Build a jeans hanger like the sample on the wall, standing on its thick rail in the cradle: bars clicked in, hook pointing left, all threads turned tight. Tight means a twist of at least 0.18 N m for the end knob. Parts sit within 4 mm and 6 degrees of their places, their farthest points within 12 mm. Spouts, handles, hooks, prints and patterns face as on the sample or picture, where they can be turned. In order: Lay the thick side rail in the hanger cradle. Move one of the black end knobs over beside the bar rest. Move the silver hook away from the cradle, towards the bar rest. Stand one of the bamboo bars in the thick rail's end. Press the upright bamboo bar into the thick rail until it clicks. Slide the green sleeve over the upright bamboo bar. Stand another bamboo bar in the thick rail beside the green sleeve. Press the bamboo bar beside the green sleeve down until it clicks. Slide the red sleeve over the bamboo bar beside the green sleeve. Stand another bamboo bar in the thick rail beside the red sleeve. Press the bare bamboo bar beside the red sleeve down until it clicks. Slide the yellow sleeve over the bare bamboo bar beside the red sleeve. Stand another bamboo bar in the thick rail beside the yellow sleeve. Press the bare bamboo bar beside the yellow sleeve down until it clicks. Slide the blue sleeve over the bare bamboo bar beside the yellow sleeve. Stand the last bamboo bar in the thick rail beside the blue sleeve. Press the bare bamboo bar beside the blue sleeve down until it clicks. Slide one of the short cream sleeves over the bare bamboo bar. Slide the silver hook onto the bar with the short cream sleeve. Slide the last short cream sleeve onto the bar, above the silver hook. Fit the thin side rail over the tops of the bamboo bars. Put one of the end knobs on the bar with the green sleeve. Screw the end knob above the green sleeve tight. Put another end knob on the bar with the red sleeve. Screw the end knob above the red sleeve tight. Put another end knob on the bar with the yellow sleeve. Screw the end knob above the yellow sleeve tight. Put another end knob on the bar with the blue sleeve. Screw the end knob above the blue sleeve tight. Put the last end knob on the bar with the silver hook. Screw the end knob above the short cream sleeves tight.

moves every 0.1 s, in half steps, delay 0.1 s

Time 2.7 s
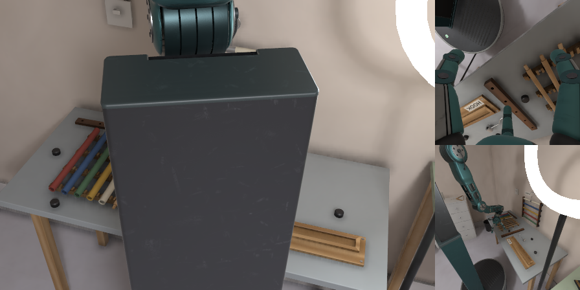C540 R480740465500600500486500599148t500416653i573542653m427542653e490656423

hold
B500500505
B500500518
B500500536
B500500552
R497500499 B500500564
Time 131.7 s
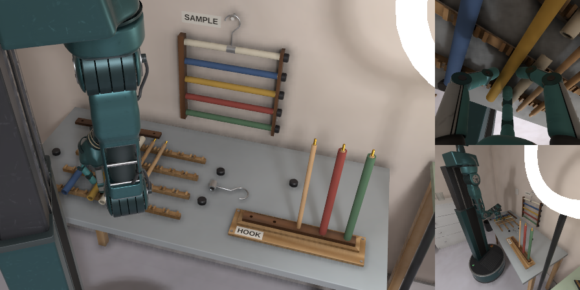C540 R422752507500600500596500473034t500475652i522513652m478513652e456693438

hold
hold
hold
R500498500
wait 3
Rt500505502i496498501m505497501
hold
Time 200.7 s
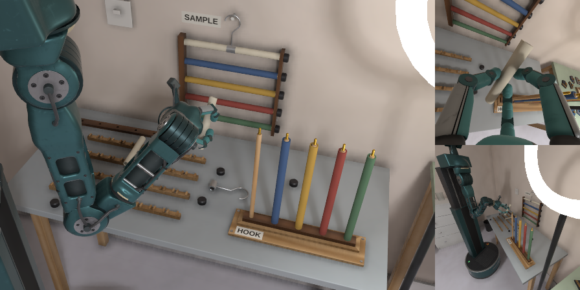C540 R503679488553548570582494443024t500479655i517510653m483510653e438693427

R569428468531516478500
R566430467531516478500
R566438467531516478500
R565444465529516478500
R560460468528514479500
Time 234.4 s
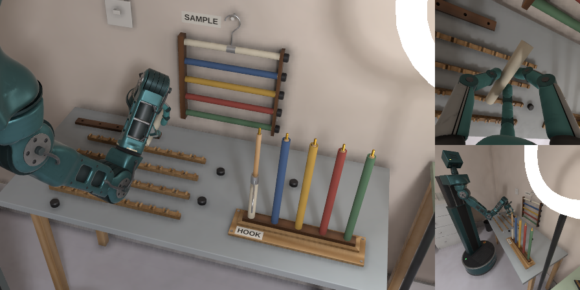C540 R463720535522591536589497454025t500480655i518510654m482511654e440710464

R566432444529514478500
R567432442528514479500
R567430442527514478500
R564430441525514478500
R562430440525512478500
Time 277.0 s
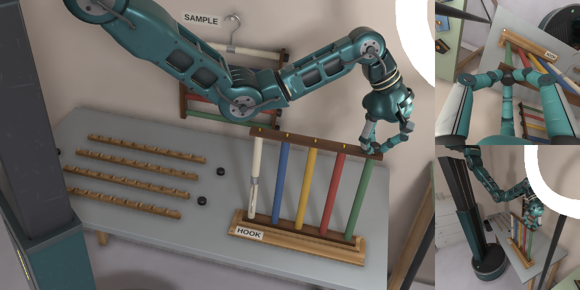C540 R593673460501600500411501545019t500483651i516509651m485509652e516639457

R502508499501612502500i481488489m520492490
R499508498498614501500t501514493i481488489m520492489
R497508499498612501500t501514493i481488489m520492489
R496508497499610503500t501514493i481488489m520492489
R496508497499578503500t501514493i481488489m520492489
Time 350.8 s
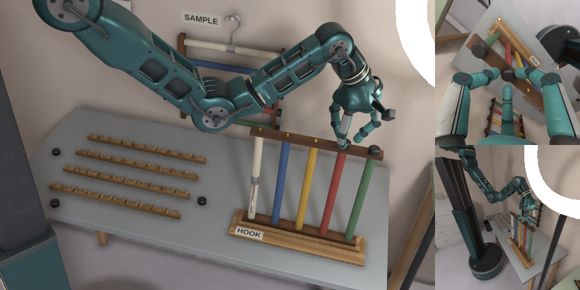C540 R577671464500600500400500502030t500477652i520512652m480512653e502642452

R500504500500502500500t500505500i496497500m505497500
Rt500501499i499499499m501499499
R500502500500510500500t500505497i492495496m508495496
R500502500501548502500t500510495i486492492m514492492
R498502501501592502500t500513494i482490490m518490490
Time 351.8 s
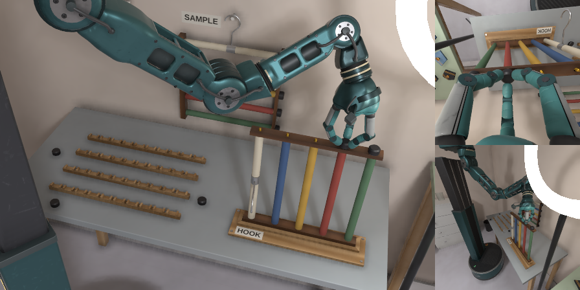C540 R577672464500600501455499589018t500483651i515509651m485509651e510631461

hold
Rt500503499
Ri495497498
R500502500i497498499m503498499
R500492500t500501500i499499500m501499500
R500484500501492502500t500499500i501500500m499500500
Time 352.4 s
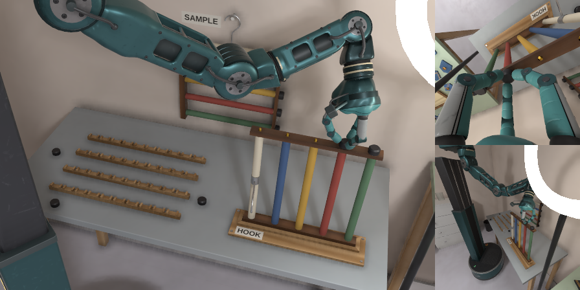C540 R577672463500600500476500597019t500483651i516509651m485509652e511628461

R501486502501452502500t500498500i502501500m499501500
R500494500500406500500t500497500i503502500m497502500
R497498499500382500500t500497501i503502501m497502501
R497498499502378499500t500497501m497502501
R499504498502376499500
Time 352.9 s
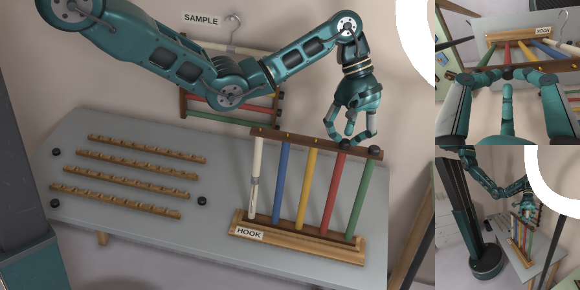C540 R577669464499600500422499563024t500480652i518510652m483510652e505638457

R501508497501384497500
R502506499499424498500t500499500
hold
hold
hold
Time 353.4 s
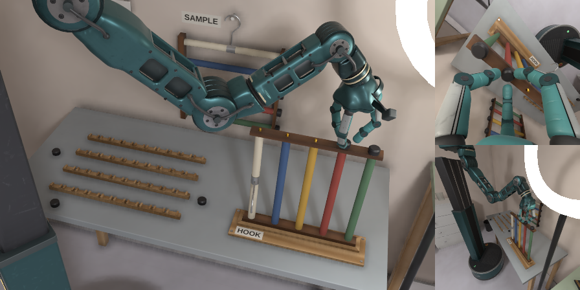C540 R577670464500600500400500502027t500478652i519511652m481511652e502642452

hold
R499506498t500502500i498499500m502499500
R499512498t500504500i496498500m504498500
R500512500m504497500
R501504502500508500500t500504500i496498500m504497500
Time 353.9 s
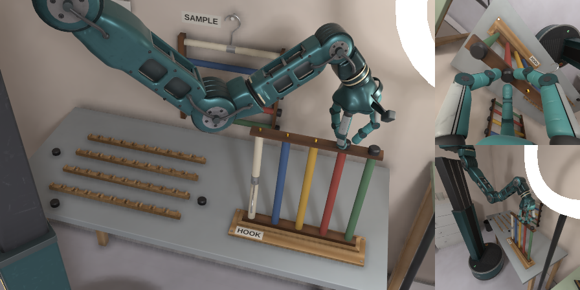C540 R577672463500600500400500502022t500481652i517510652m483510653e501643452

R498502501500548500500t500499500i499499499m502499499
R498504501501592502500t500504498i493496496m508496496
R501504502500618500500
R501502502498622501500t500506498m506496497
R501502502498624501500t500505498i495497498
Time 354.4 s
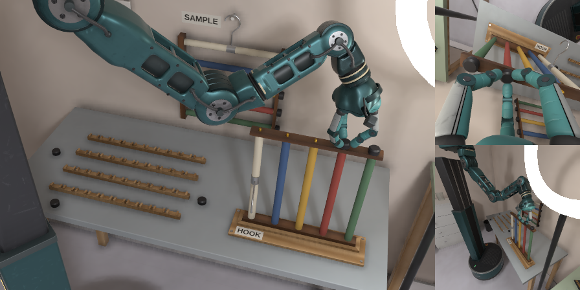C540 R577672464500600501421499562019t500482652i515509651m485509652e505637458

R501502502498616501500
R500502500498576501500
hold
hold
R500502500500500500500
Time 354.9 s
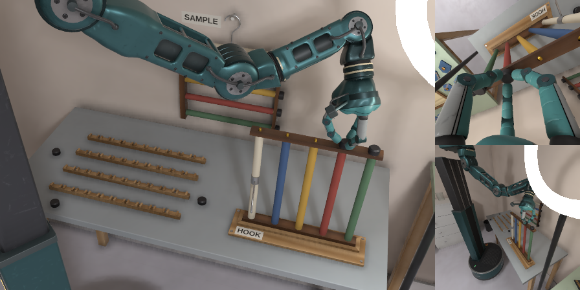C540 R577672464500600500476500597019t500482652i515509652m485509652e511629461

hold
hold
R501492502t500503499i496497499m504497498
R501482502500490500500t500501499i499499499m502499499
R501484502502450499500t500499500i501501500m499501500
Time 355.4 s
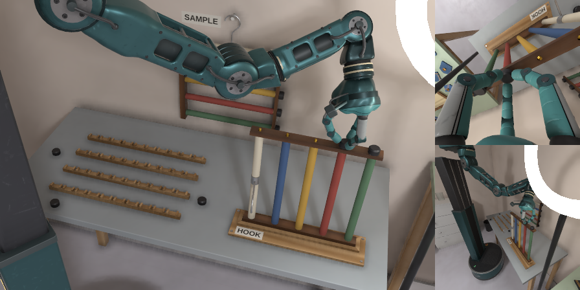C540 R577671464500600500476500597015t500483651i513508651m487508651e512628462

R500492500502406499500t500496501i505503501m495503501
R499500498500382500500t500496501m495503501
R499500498500376500500i503502501
R499504498500376500500
R501506497501384497500
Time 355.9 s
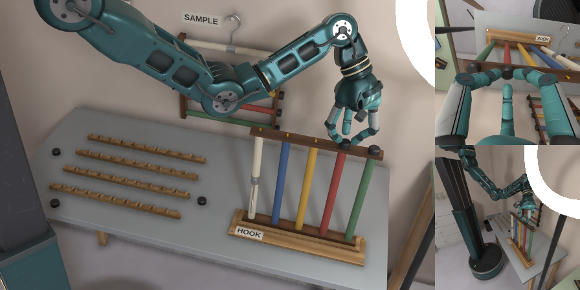C540 R577670464499600500410499544025t500479652i518510652m482510652e503640455

R502504499501426497500
R502502499501470497500
hold
hold
R500506500t500502500i498499500m502499500
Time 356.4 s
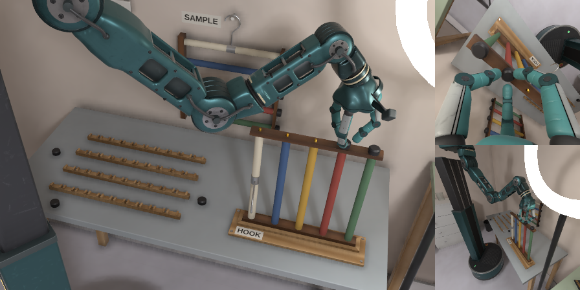C540 R577670464501600500400501502025t500479652i518510652m482511652e502642452

R499512498t500504500i496498500m504498500
R499510498
R500504500501510502500t500504500i501500500m504498500
R500504500499550503500t500502499i496498498m504498498
R500504500499592503500t500504498i493496496m507496496
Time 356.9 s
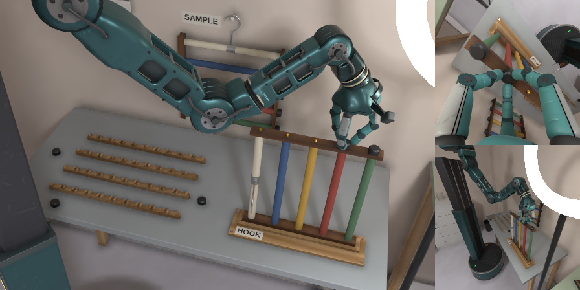C540 R577672463500600501400500507020t500483652i516509652m484509653e502642453

R501504502498616501500t500505498i492495497m507496496
R501504502498624501500
R501502502498626501500i494496498
R500502500498618501500
R500502500497576499500
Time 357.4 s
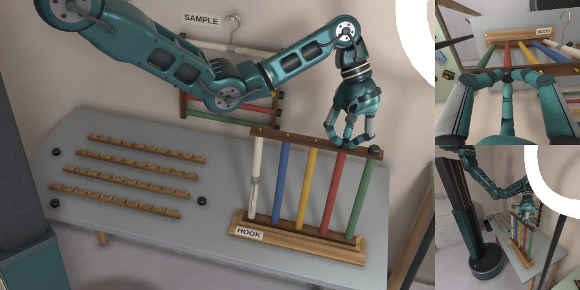C540 R577672464500600501454499589017t500483652i514508652m485508652e510631461

R500502500498532501500
hold
hold
R500492500t500503499i495497498m504498499
R500484500500492500500t500501499i498499499m501499499
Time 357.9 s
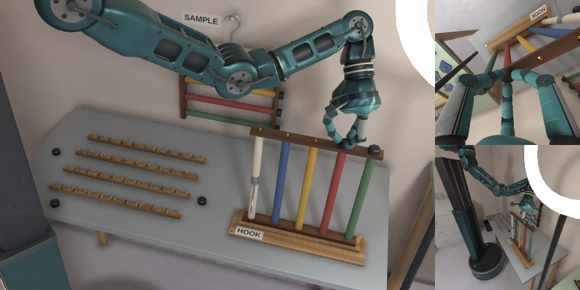C540 R577672463500600500476500597017t500484652i514508652m486508651e512628461

R503486501500452500500t500499500i501501500m499501500
R500494500500406500500t500494501i506504501m494503501
R497500499500382500500
R496500497501376497500t500496501i504502501
R499502498502376499500m498501501
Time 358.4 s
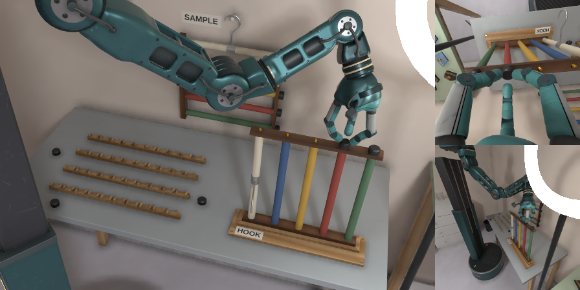C540 R577669464499600500422499563023t500480652i517510652m483510652e504638457

R501506497500384500500
R504506498499426498500
R502504499501470497500
hold
hold
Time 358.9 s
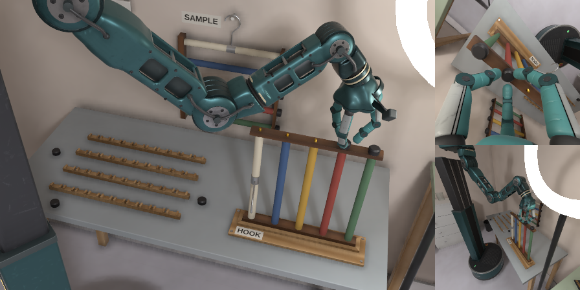C540 R578670463500600500400500501026t500479653i518510652m481511652e502642452

R498506501t500503500i498499500m502499500
R498512501t500505500i496498500m504498500
Rt500505500i496498500m504498500
R500504500500510500500t500501500i499500500m504497500
R498504501499550503500t500505498i494496497m506496497
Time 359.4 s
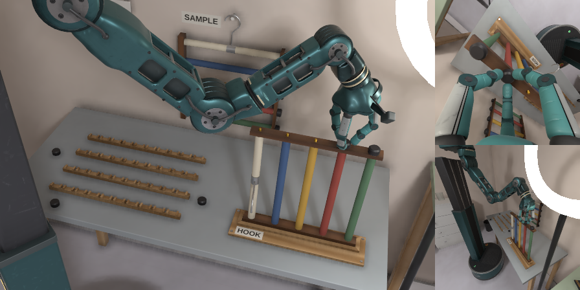C540 R577672463501600501400501502020t500482653i516509653m484509653e501643452

R498504501499592503500t500506497i492496496m507496496
R501504502499616503500
R501504502498624501500m505497497
R499504503498626501500i494496497
R500504500498618501500
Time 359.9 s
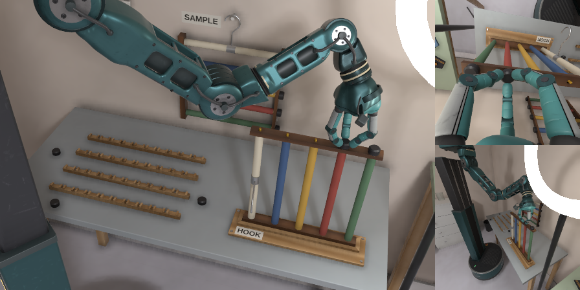C540 R577672464500600501436499576018t500483652i515509652m485509652e508634460

R499502498498578501500
hold
R500504500498508501500
hold
R500502500500500500500
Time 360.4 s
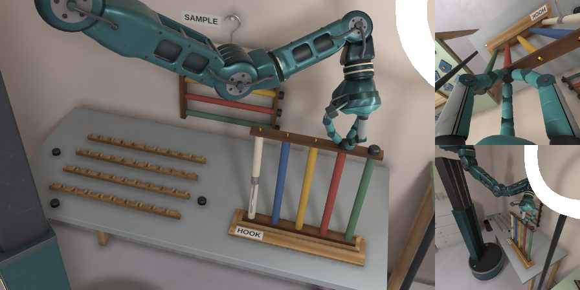C540 R577672463500600500476500597018t500483652i515509652m485508652e512628461

hold
hold
R500492500t500504499i495497498m503498499
R500484500500492500500t500501499i498499499m501499499
R501486502500452500500t500499500i501501500m499500500
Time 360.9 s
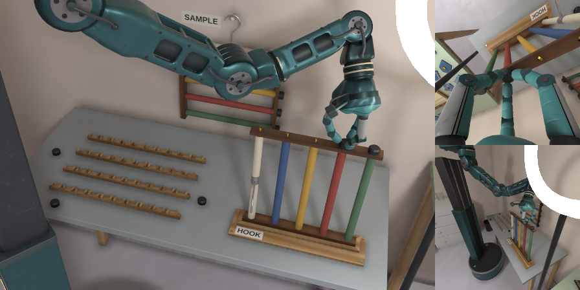C540 R577671463500600500475500597014t500485652i513507651m487508651e511629461

R498494501500408500500t500493501i506503501m495503501
R497500499500382500500i505503501
R498500496500376500500
R499502498500378500500m498501501
R501506497500386500500
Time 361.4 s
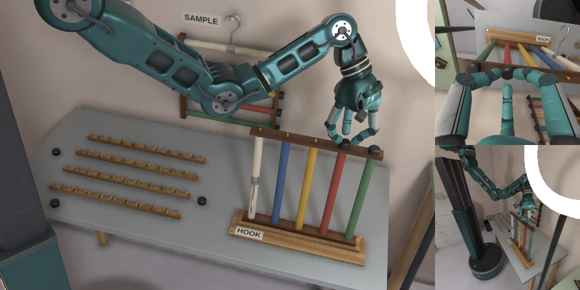C540 R577669464499600500416499554025t500479652i518510652m483510652e504638457

R502506499501424497500
hold
hold
hold
hold
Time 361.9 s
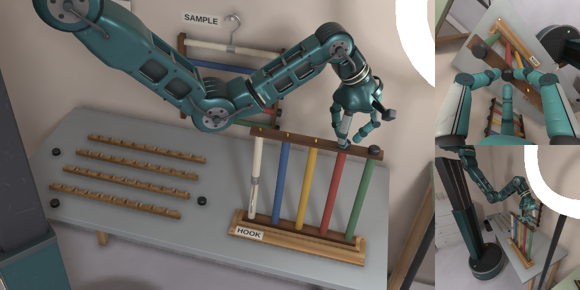C540 R577670464500600500400500502026t500479652i518510652m482511653e502642452

R500508500t500503500i498499500m503498500
R500512500t500505500i496498500m505497500
R500510500t500505500
R500504500500508500500t500505500i501500500m502499500
R498504501499548503500t500503498i496498498m505497497
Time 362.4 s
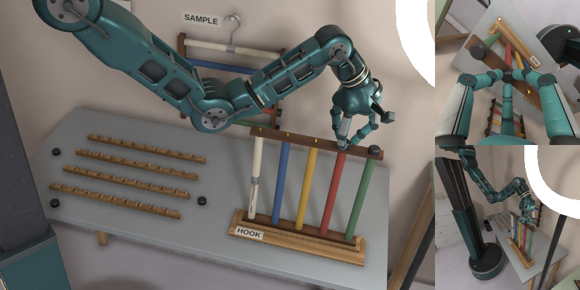C540 R577672464500600501400500502020t500483653i516509652m484509653e501643452

R498504501499592503500t500505497i492496496m508495495
R499504503499618503500m507496496
R499504503498624501500t500506498
R499502503498626501500i494496498
R500502500498616501500
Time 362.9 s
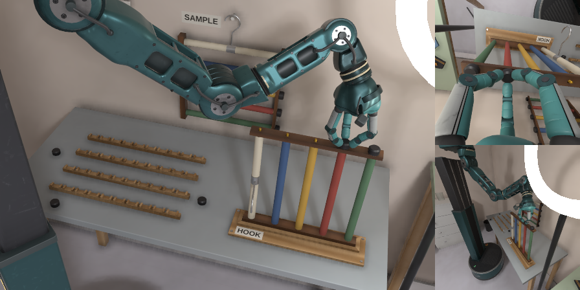C540 R577672464500600501436499577017t500483652i515509651m486508652e508634460

R499502498498576501500
R499502498498532501500
hold
hold
R498492501t500504499i495497498m504498499
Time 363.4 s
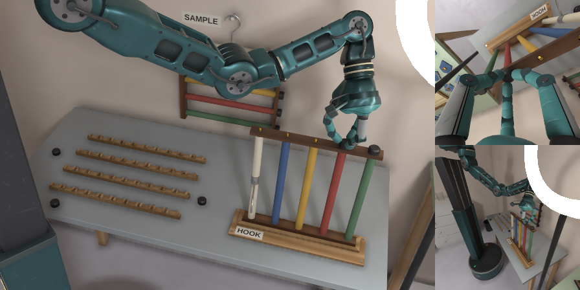C540 R577672463500600500477500597016t500484652i515509652m486508651e512628461

R498484501500490500500t500501499i498499499m501499499
R501486502500450500500t500499500i502501500m499501500
R500494500500406500500t500494501i506504501m495503501
R497498499500382500500t500494501m494503501
R499500498502378499500
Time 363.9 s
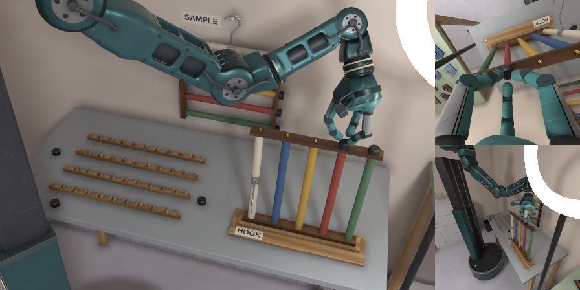C540 R577670464500600500438500578020t500482652i516509652m485509651e506636459

R499504498502376499500t500498500i502501501m498501501
R501508497500384500500m499501501
R502506499499426498500
R502502499501470497500
hold
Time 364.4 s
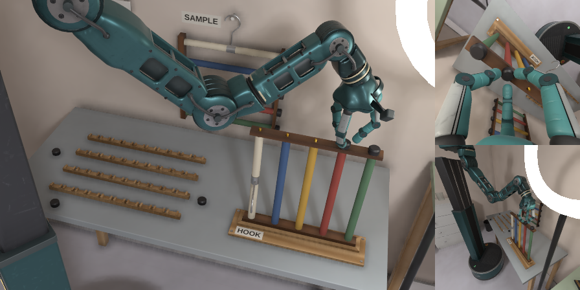C540 R577670464500600500400500502026t500479652i519511653m482511653e502642452

hold
R500506500t500503500i497498500m503498500
R500512500t500505500i495497500m505497500
Rt500505500
R500504500498510501500t500505500i499500500m501500500
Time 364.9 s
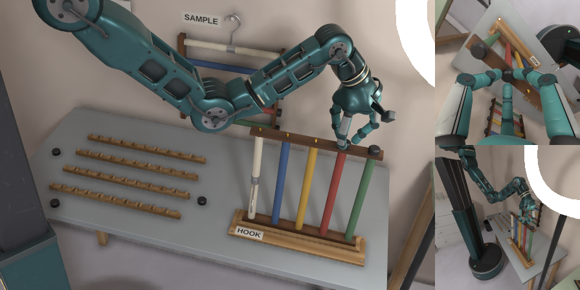C540 R577672464500600501400500502020t500482653i516509653m484509653e501643452

R498504501499550503500t500504497i493496496m507496496
R498504501501592502500t500505497i491495495m508495495
R499504503500616500500t500506497i491495496m509495496
R501504502498624501500
R501504502498626501500m507496497
